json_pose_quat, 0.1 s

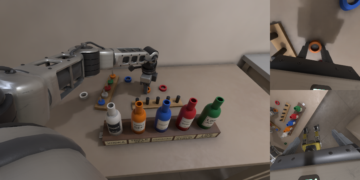R 371 -159 1303, 0 0 -100, 0 -100 0, 110. L 559 298 794, 0 0 -100, 96 27 0, 40. Base. Head 36 45. Camera 105 48 1300, 57 42 -71, 59 -81 0
{"right": {"position": [0.371, -0.159, 1.303], "rotation": [0.000, -1.000, 0.000, 0.000], "gripper": 0.110}, "left": {"position": [0.559, 0.298, 0.794], "rotation": [0.000, -0.604, -0.797, 0.001], "gripper": 0.040}, "base": [0.000, 0.000, 0.000], "head": [0.630, 0.785]}

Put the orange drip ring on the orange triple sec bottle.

{"right": {"position": [0.371, -0.159, 1.302]}, "left": {"position": [0.559, 0.298, 0.795], "gripper": 0.030}, "head": [0.627, 0.784]}
